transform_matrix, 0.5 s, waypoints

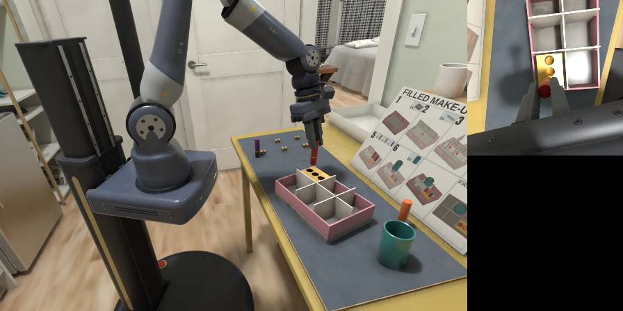R 466 149 951, 22 -19 -96, -62 -78 1, 17. Base. Camera 426 -532 1278, -25 84 -48, 97 25 -7
matrix: 0.750 -0.623 0.221 0.466 -0.594 -0.782 -0.187 0.149 0.289 0.009 -0.957 0.951; gripper: 0.017
base: 0.000 0.000 0.000

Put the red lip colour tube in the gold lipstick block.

matrix: 0.619 -0.763 0.186 0.487 -0.726 -0.646 -0.234 0.113 0.298 0.010 -0.954 0.938; gripper: 0.000
